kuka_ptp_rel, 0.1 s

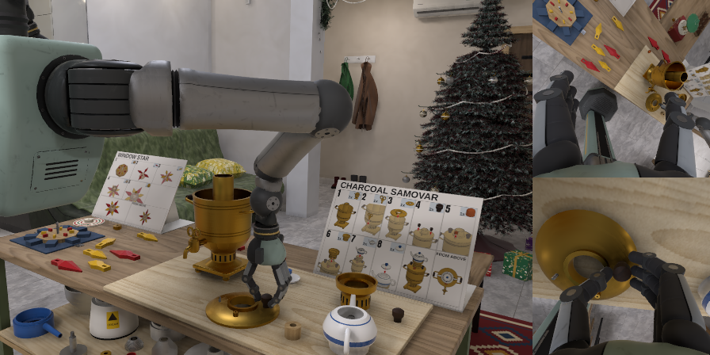R joints 90 44 -120 104 -62 -7 -137, 475 -258 56, 0 -2 -100, 26 -97 2, 25, tips 0 -21 145, 23 19 147, 0 21 147, -23 20 147. L joints 35 128 12 136 -69 42 -87, 357 346 530, 43 -6 -90, 52 -80 30, 126, tips 0 76 145, 23 -74 147, 0 -74 147, -23 -74 147. Torso joints 786. Base. Camera -381 -818 536, 82 54 -19, 55 -83 1

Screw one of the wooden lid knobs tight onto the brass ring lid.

R: PTP_REL {A1 -0.06, A2 -0.10, A3 0.01, A4 -0.12, A5 0.03, A6 0.01, A7 -0.01}
R: GRIP(8.1)
R: SET_thumb({thumb_x 0.0, thumb_y -3.1, thumb_z -1.9})
R: SET_index({index_x 0.0, index_y 5.1, index_z -0.9})
R: SET_middle({middle_x 0.0, middle_y 6.4, middle_z -0.7})
R: SET_ring({ring_x 0.0, ring_y 6.9, ring_z -0.9})
